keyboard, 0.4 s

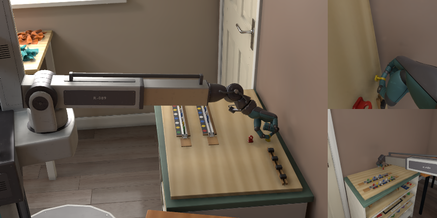R 375 982 1450, 18 77 -61, 96 0 28, 0, tips 16 40 105, 20 51 102, 7 32 71, -8 28 65, -17 30 57. Base. Camera 1793, -2 50 87, 100 3 0

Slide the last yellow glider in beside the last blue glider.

> thumb -2 -9 10 index -2 7 8 middle 0 1 -1
